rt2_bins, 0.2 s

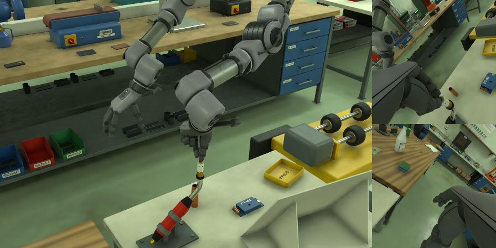R 616 85 983, 0 0 -100, 100 0 0, 96, tips 15 -12 123, 26 105 124, 5 106 125, -16 106 122, -40 102 103. L 506 400 1035, 0 0 -100, 30 95 0, 4, tips 15 -35 125, 21 -55 127, 5 -53 126, -11 -40 66, -27 -38 59. Camera 1009 1249 1685, -41 -77 -49, -88 47 0

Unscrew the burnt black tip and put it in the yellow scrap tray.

0 128 128 128 128 128 128 0 128 128 128 128 128 128 128 128 128 128 128 128 128 128 128 128 128 127 128 128 133 255 130 116 124 127 133 126 128 129 126 128 128 126 128 128 127
